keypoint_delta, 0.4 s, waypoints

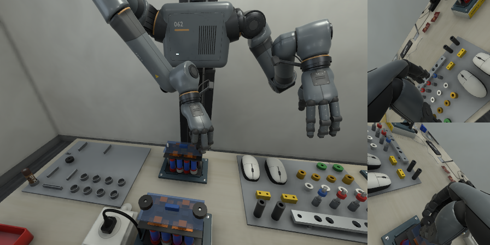R 51 333 409, 0 100 0, 32 0 -95, 17, tips 15 29 123, 25 61 125, 6 64 124, -14 43 56. L 356 245 411, 28 96 10, 21 -16 96, 96, tips 17 13 122, 29 -106 123, 6 -107 125, -18 -107 121. Base. Camera 1190, -1 52 85, 100 2 0

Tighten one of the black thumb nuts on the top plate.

R498501498507501487492501514t509542479i498479491m500479490r500500500 L499500500500499500500499500 B500500500
